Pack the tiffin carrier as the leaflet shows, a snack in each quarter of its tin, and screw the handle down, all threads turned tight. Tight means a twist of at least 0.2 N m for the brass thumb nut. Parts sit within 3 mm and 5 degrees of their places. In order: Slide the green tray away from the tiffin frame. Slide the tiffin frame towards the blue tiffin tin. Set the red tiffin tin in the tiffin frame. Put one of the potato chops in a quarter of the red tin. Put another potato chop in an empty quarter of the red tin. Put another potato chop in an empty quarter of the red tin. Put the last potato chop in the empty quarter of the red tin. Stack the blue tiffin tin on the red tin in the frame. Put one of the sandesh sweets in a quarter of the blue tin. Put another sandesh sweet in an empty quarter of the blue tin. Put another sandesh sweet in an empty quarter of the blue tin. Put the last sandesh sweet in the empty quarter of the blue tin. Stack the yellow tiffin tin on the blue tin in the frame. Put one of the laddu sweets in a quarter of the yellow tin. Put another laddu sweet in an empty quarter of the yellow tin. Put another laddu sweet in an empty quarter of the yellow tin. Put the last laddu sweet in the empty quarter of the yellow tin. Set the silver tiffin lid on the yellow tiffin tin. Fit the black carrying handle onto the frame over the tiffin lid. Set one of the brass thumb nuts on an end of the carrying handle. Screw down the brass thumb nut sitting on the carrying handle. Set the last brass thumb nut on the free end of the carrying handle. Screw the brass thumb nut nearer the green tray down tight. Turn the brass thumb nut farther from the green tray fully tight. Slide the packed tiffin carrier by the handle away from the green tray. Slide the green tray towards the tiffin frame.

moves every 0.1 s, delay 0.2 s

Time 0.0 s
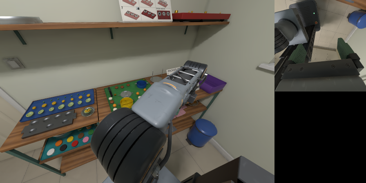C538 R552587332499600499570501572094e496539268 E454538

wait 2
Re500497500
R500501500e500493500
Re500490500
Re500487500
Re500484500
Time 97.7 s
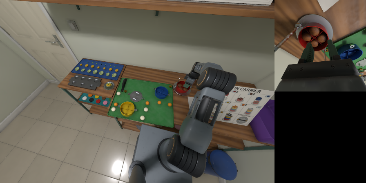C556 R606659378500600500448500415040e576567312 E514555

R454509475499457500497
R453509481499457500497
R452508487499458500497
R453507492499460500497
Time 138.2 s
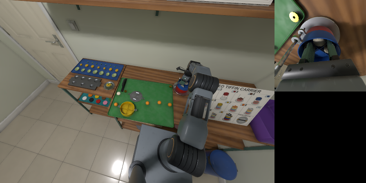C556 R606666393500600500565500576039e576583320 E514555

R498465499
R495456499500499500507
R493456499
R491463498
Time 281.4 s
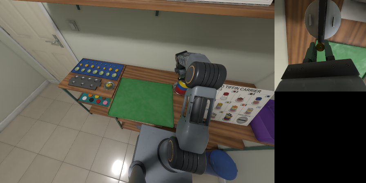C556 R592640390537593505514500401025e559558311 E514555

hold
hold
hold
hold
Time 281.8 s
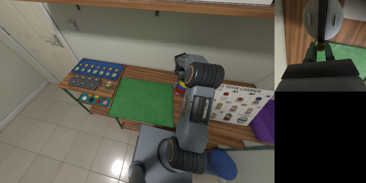C556 R592644390537593505514500401025e559560312 E514555

R500503500
R500506500
R500505500
hold
hold
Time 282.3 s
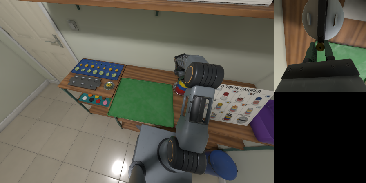C556 R592645390537593505514500401025e559560312 E514555

R500501500500500500510
R500501500500500500504
R500497500
R500490500
R500486500499497500503
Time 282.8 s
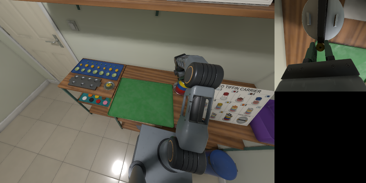C556 R592645390537593505514500401027e559560312 E514555

R500488500497492501500
R500492500494485501500
R500494500491478501500
R500495500490475501500
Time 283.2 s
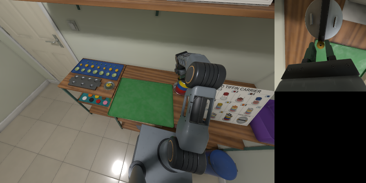C556 R592640390536593506522497403029e559559311 E514555

R500496500491475501500
R500497500491472501500
R500498500490465502500
R500499500489460502500
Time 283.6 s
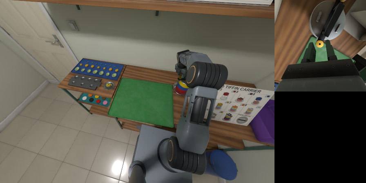C556 R591638390533594505556485418032e559558310 E514555

R500499500488458502500
R500499500488458501500
R500499500488458502500
R500499500488459502500
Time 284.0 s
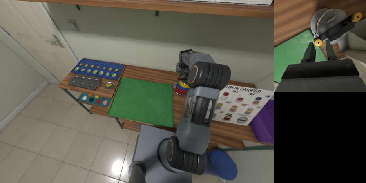C556 R591638390526596507591478465032e561557309 E514555

R500499500488458502500
R499498500489458501500
R499499499491458502500
R500499500493457502500
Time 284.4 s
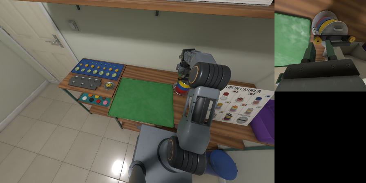C556 R591637390519598504594480528032e562558310 E514555

R500499500494456502500
R500499500495457502500
R500498500495457503500
R500498500495457503500
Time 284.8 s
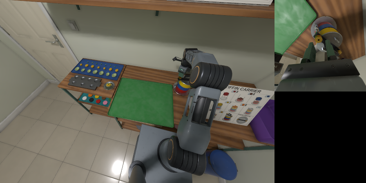C556 R591637390513599505559488580032e563559310 E514555

R499499500495457503500
R499499500495458502500
R500500499495460502500
R501499500496464502500
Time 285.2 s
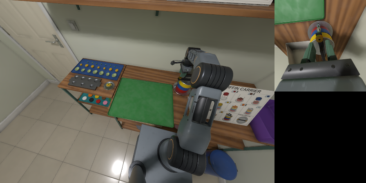C556 R591636390506600504501496600032e565560310 E514555

R500499500497471502500
R500499500499478502500
R500499500500484502500
R500499500500490501500
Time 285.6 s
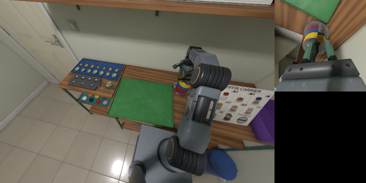C556 R591636390501600500454501589032e566561311 E514555

hold
hold
R500500500500500500500
hold
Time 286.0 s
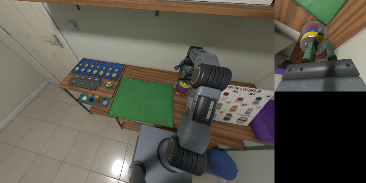C556 R591636390500600500443500582032e566562311 E514555

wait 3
R501506500
R501513500
R501520500
R500522500
R500519500
R500513500
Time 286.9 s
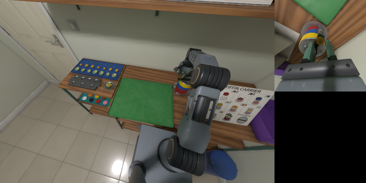C556 R591640390500600500443500582032e567563312 E514555

R500507500
hold
hold
R500499500500500500481
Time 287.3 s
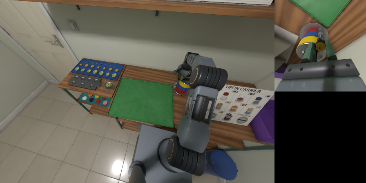C556 R591647390500600500443500582032e567565314 E514555

hold
R500500500
hold
hold
hold
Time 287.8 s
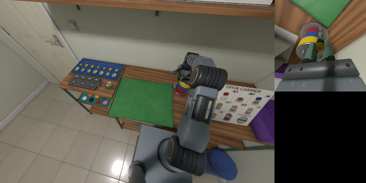C556 R591646390500600500443500582025e567565314 E514555

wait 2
R500500500500523500500
R500500500500546501500
R500500500500556501500
R500500500500556501500
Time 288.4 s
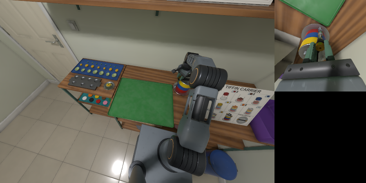C556 R591646390500600500463500593025e567565314 E514555

R500500500500556500500
R500500501501557500500
R500500501501557500500
R500500501501556501500
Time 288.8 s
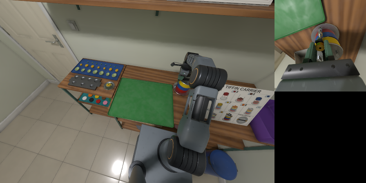C556 R591646390500600500543500590025e567565314 E514555

R500500501501556501500
R500500501501554500500
R500500501501541500500
R500500501501527500500
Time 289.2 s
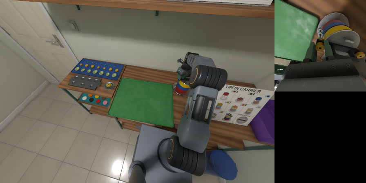C556 R591646390500600500596500529025e567565314 E514555

R501500501500520500500
R501500501500519500500
R501500501501519500500
R501500501501521500500
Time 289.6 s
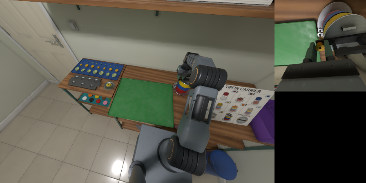C556 R591646389500600499599500489025e567565314 E514555

R501500501501534500500
R501501501501547500500
R501501501501554500500
R501501501501556501500
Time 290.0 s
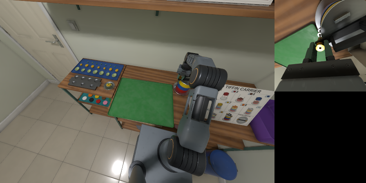C556 R591647389500600500586500448025e567565314 E514555

R501501501501557501500
R501501501501557501500
R501501501501557500500
R501501501501557500500
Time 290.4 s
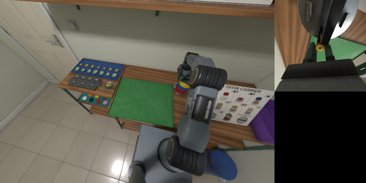C556 R591647390500600499520499402025e567565314 E514555

R501501500501556500500
R501501500501554500500
R501501500501541500500
R501501500501527500500
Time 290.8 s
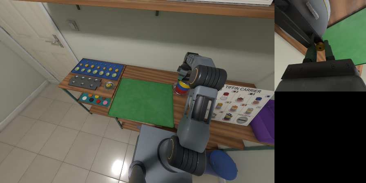C556 R591647390500600499442499419025e567566314 E514555

R501501500501520500500
R501501500500519500500
R501501500500519500500
R501501500500521500500
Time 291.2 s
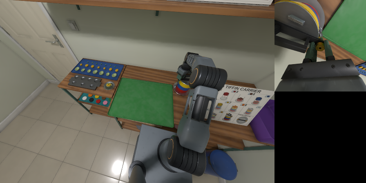C556 R591647390500600500414500449025e567565314 E514555

R501501500500534500500
R501501500500544500510
R501501500500532500505
hold
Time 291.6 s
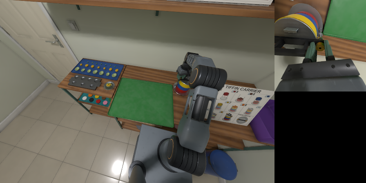C556 R591647390500600500401500489025e567566314 E514555

hold
R500500500
hold
hold
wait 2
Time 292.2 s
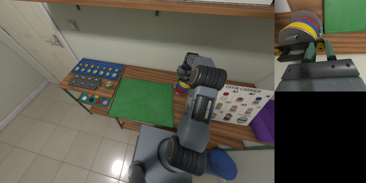C556 R591647390500600500400500508030e567566314 E514555

R500490500500496500500
R500482500500489500500
R500486500500471500500
R500496499500454500500
R500500500500446500500
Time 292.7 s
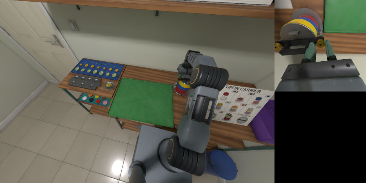C556 R591642390500600500400500496030e567564313 E514555

R500500500500445499500
R500500500500445499500
R500500500500444500500
R500500500499444500500
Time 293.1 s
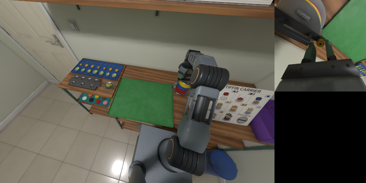C556 R591642390500600500432500427030e567564313 E514555

R500500500499444499500
R500500500500444499500
R500500500500444500500
R500500500500445500500
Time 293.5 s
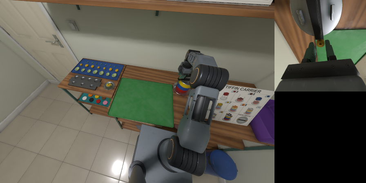C556 R591642390500600500508500400030e567564313 E514555

R500500500499445500500
R500499500499445499500
R500500500500444499500
R500500500500444500500
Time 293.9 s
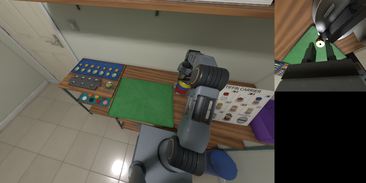C556 R591642390500600500578500437030e567564313 E514555

R500500500500445500500
R500500500500445500500
R500500500500444499500
R500500500500444499500
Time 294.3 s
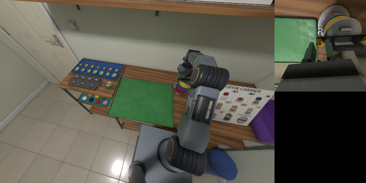C556 R591642390500600500599500514030e567564313 E514555

R500500500499444499500
R500500500499444499500
R500500500500445500500
R500500500500445500500
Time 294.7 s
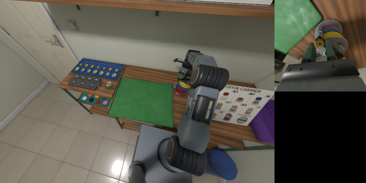C556 R591642390500600500557500582030e567564313 E514555

R500500500500444499500
R500500500500444499500
R500501500499448500500
R501507500499467500500
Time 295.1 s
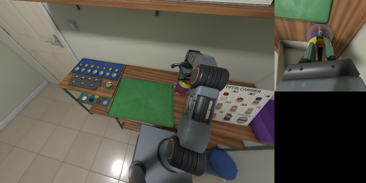C556 R591642390500600500479500598030e567564313 E514555

R500514500500488500488
R500513500
R500507500
hold
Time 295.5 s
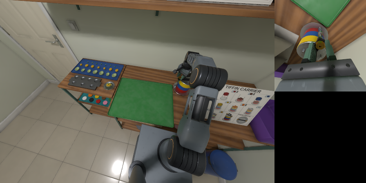C556 R591646390500600500443500582030e567565314 E514555

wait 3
R500500500500500500492
hold
hold
R500500500500523500500
R500500500500546500500
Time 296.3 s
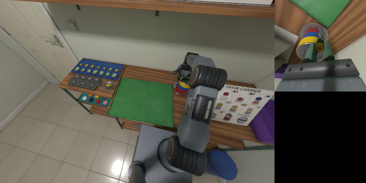C556 R591647390500600500443500582024e567566314 E514555

R500500500501555500500
R500500500501556500500
R500500500501557501500
R500500501501557501500
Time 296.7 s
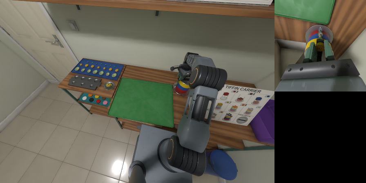C556 R591647390500600500493500600024e567565314 E514555

R500500501501556501500
R500500501500556500500
R500500501500557500500
R500500501501557500500
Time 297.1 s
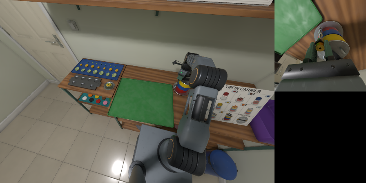C556 R591647390500600500569500573024e567565314 E514555

R500500501501556500500
R500500501501556501500
R501500501501557501500
R501500501501557500500
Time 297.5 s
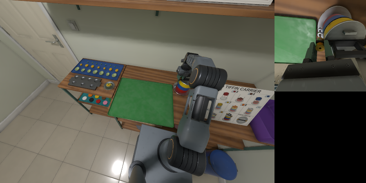C556 R591647389500600500600500498024e567565314 E514555

R501500501501556500500
R501500501501556501500
R501500501501557501500
R501500501501557500500
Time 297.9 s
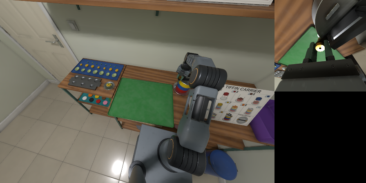C556 R591647389500600500566500425024e567565314 E514555

R501500501501557500500
R501500501501557500500
R501500500501556500500
R501500500501556500500
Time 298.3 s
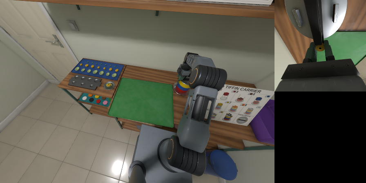C556 R591647390500600500489500401024e567566314 E514555

R501500500501557500500
R501500500501557500500
R501500500500556500500
R501500500500553500510
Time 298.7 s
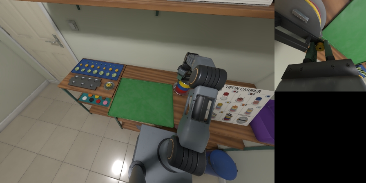C556 R591647390500600500419500441024e567566314 E514555

R501500500500534500505
hold
R500500500500502500500
hold
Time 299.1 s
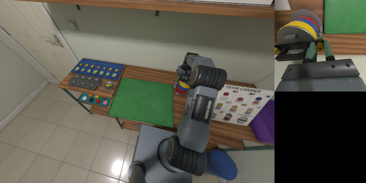C556 R591647390500600500400500507025e567566314 E514555

hold
hold
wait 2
R500490499500496500500
R500482499500488500500
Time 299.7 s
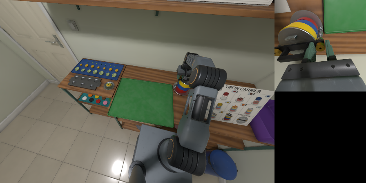C556 R591647390500600500400500509029e567566314 E514555

R500485500500471500500
R500495500500454500500
R501500501500446500500
R501500500500445500500
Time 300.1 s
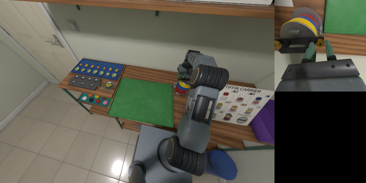C556 R591642390500600500401500488029e567564313 E514555

R500500500500445499500
R500500500500444499500
R500500500499444500500
R500500500499444500500
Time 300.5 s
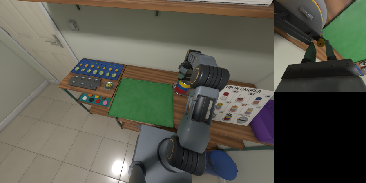C556 R591642390500600500440500420029e567564313 E514555

R500500500500444499500
R500500500500444499500
R500500500499445500500
R500500500499445500500
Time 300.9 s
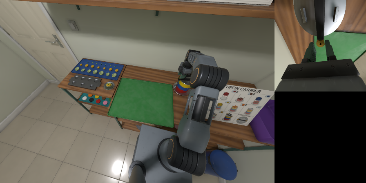C556 R591642390500600500518500402029e567564313 E514555

R500500500500444500500
R500500500500444499500
R500500500500445499500
R500500500500444500500
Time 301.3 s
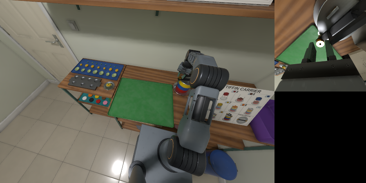C556 R591642390500600500584500446029e567564313 E514555

R500500500499444500500
R500500500499445499500
R500500500500445499500
R500500499500444500500
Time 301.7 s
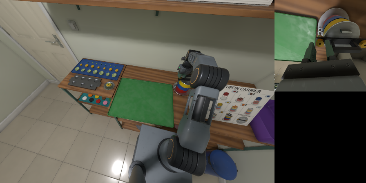C556 R591642390500600500597500524029e567564313 E514555

R500500500500444500500
R500500500500444500500
R500500500500444499500
R500500500500445499500
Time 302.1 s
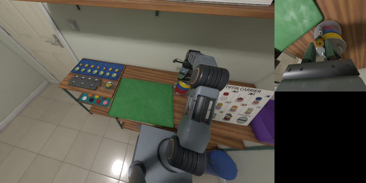C556 R591642390500600500549500587029e567564313 E514555

R500499500499445499500
R500501500499448500500
R500508500500467500500
R500515500500488500488
